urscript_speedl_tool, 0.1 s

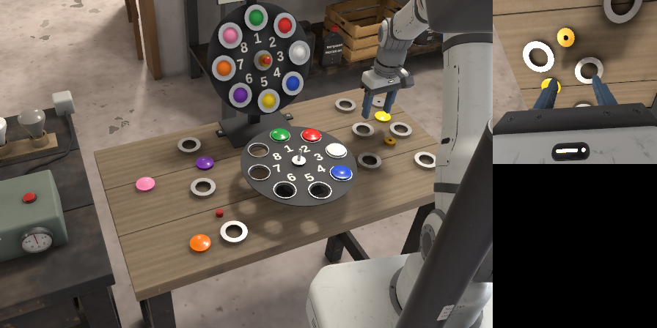R 364 780 1053, 0 100 0, -92 -1 -40, 58. Camera 847, 2 68 73, 100 -2 0

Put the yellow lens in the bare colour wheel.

speedl(in_tool([-0.074, -0.122, 0.066, 0.00, 0.00, 0.00]), a=5)
rq_move(121)
